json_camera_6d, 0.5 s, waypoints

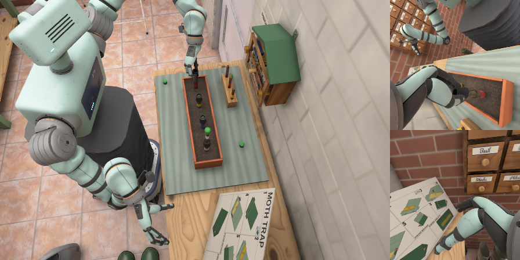R -77 269 775, 75 37 54, -14 90 -42, 81, tips 13 -10 103, 18 89 104, 3 90 105. L -1 -238 1090, 27 48 84, 39 -85 36, 15, tips 13 -26 104, 19 -53 105, 5 -54 105. Base. Camera 1857, -2 -44 -90
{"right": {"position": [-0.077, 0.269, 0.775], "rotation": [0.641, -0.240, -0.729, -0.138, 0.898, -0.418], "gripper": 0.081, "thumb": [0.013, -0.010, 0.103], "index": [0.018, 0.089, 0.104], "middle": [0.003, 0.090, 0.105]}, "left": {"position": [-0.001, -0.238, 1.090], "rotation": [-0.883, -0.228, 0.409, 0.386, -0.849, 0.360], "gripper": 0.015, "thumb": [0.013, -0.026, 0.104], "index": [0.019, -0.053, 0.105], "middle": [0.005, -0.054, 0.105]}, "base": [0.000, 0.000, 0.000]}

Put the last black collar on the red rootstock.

{"right": {"position": [-0.077, 0.269, 0.775], "rotation": [0.641, -0.239, -0.729, -0.138, 0.899, -0.416], "gripper": 0.081, "thumb": [0.013, -0.010, 0.103], "index": [0.018, 0.089, 0.104], "middle": [0.003, 0.090, 0.105]}, "left": {"position": [0.000, -0.234, 1.102], "rotation": [-0.876, -0.203, 0.437, 0.386, -0.839, 0.384], "gripper": 0.001, "thumb": [0.014, -0.034, 0.102], "index": [0.019, -0.049, 0.104], "middle": [0.005, -0.050, 0.104]}, "base": [0.000, 0.000, 0.000]}
